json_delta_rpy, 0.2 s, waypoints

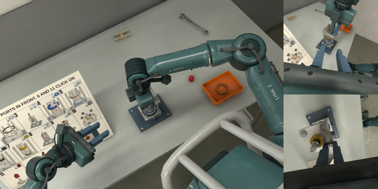R 466 14 152, 1 1 -100, -100 8 -1, 12. L 418 180 228, 31 -83 -47, -94 -35 -1, 30. Base. Camera 43 138 1019, 46 -14 -88, -47 -88 -11

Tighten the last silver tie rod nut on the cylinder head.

{"right": {"position": {"x": -0.2, "y": 0.6, "z": 0.2}, "rotation": {"roll": 0.0, "pitch": 0.0, "yaw": 0.1}, "grip": 0.17}, "left": {"position": {"x": -0.5, "y": 0.5, "z": -0.3}, "rotation": {"roll": 0.0, "pitch": 0.2, "yaw": -0.4}}, "base": {"forward": -0.7, "left": -0.3, "turn_left": 0.0}}
